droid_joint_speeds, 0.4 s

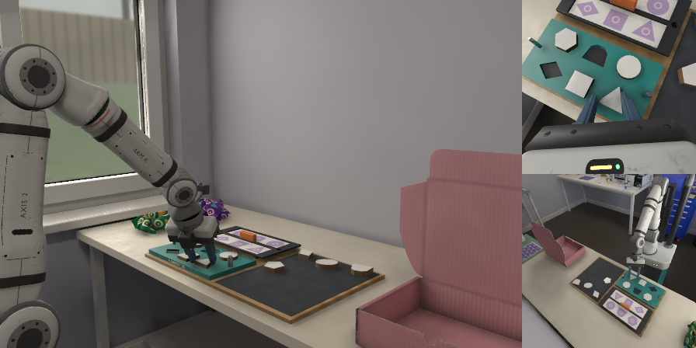R joints 0 2 129 27 23 -46, 517 43 40, 46 18 -87, 39 -92 1, 42. Torso joints 226. Camera -224 -756 417, 76 63 -16, 64 -77 -1

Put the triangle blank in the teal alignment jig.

[0.00, 0.00, 0.00, 0.00, 0.00, 0.00, 0.48, 0.000]
